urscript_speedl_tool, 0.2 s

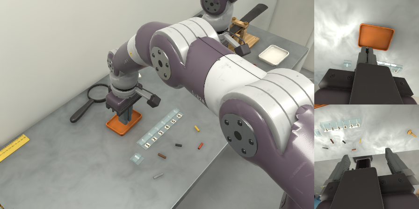R 133 534 598, 0 100 0, 61 0 79, 94. L -94 661 556, -8 100 6, 62 0 79, 6. Camera 1544, 0 74 68, 100 0 0

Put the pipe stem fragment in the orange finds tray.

speedl(in_tool([-0.002, -0.001, 0.001, 0.00, 0.00, 0.00]), a=5) # right
rq_move(0) # right
speedl(in_tool([0.065, 0.047, 0.070, 0.00, 0.16, 0.00]), a=5) # left
rq_move(238) # left
